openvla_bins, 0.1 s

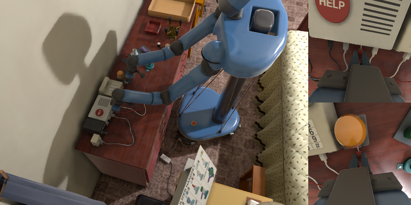R -170 -162 1728, -14 44 89, 29 -84 46, 13. L -244 53 1610, -14 44 89, 30 -84 46, 13. Base. Camera 1470, -3 -49 -87

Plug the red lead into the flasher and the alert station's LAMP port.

126 127 128 128 128 128 0 126 128 128 128 128 128 0 128 128 128
